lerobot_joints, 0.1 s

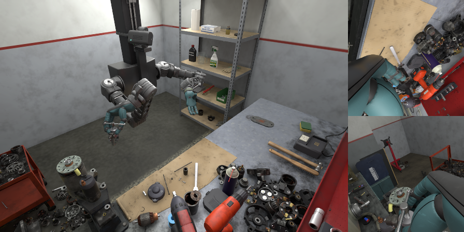R joints 69 2 8 78 -79 -111 100, 580 -506 1318, 46 -62 -64, -80 -59 0, 18, tips 15 29 124, 21 59 125, 4 65 125, -13 59 121. L joints 64 49 -63 126 32 -46 -132, 571 35 1210, 74 -58 35, -27 21 94, 96, tips 15 12 123, 21 -106 124, 4 -106 125, -13 -107 122. Torso joints 374. Base. Camera 1157 -728 1768, -59 58 -56, 71 70 -2
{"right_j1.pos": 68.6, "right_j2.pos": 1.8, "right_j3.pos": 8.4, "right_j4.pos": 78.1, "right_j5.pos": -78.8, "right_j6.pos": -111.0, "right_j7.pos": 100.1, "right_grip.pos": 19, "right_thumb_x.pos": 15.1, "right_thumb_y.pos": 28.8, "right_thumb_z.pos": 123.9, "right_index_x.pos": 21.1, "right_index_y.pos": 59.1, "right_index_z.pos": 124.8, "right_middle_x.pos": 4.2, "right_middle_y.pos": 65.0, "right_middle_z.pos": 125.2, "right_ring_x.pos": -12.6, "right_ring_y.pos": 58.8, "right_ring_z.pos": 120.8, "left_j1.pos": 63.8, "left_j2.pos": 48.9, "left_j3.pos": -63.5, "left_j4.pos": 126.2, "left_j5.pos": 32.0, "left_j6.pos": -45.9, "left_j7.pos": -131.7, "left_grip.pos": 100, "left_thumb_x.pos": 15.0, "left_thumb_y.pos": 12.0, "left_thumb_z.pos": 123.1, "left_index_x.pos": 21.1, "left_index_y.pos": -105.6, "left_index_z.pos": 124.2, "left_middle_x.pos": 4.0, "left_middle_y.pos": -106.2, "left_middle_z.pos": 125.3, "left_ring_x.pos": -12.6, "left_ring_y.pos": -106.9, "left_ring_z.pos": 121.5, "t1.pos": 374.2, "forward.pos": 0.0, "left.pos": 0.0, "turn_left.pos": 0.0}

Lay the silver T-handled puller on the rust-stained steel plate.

{"right_j1.pos": 63.7, "right_j2.pos": -1.1, "right_j3.pos": 5.2, "right_j4.pos": 83.7, "right_j5.pos": -74.8, "right_j6.pos": -110.7, "right_j7.pos": 98.7, "right_grip.pos": 4, "right_thumb_x.pos": 17.1, "right_thumb_y.pos": 48.5, "right_thumb_z.pos": 117.4, "right_index_x.pos": 20.4, "right_index_y.pos": 49.5, "right_index_z.pos": 121.6, "right_middle_x.pos": 4.8, "right_middle_y.pos": 57.1, "right_middle_z.pos": 122.0, "right_ring_x.pos": -12.4, "right_ring_y.pos": 57.5, "right_ring_z.pos": 120.1, "left_j1.pos": 63.8, "left_j2.pos": 48.7, "left_j3.pos": -63.5, "left_j4.pos": 126.2, "left_j5.pos": 31.9, "left_j6.pos": -45.9, "left_j7.pos": -131.5, "left_grip.pos": 100, "left_thumb_x.pos": 15.0, "left_thumb_y.pos": 11.9, "left_thumb_z.pos": 123.1, "left_index_x.pos": 21.1, "left_index_y.pos": -105.6, "left_index_z.pos": 124.2, "left_middle_x.pos": 4.0, "left_middle_y.pos": -106.2, "left_middle_z.pos": 125.3, "left_ring_x.pos": -12.6, "left_ring_y.pos": -106.9, "left_ring_z.pos": 121.5, "t1.pos": 374.1, "forward.pos": 0.1, "left.pos": -0.1, "turn_left.pos": 0.0}
